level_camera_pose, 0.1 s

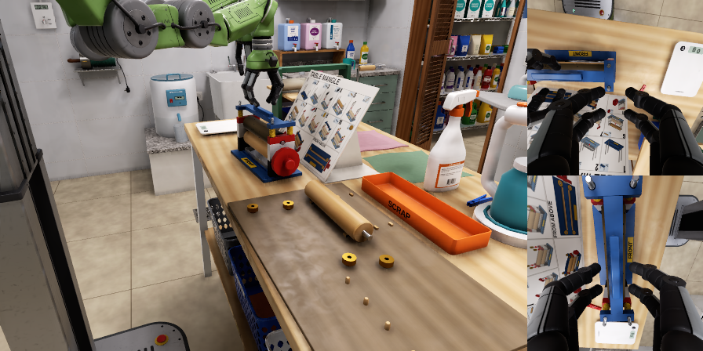R -5 232 1096, 0 100 0, -91 0 -41, 39, tips 18 -27 147, 18 28 147, -18 28 147, -18 -28 147. L -50 163 1229, 1 100 0, -41 0 91, 28, tips 19 22 147, 18 -22 146, -18 -22 147, -18 22 147. Base. Camera 443, -1 40 91, 100 1 0
R499558524500600500409500459039t500500500i500500500m500500500r500500500 L488541557501600500459500591028t500500500i500500500m500500500r500500500 B500500500

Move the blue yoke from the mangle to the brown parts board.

R499563523500600500409500459040
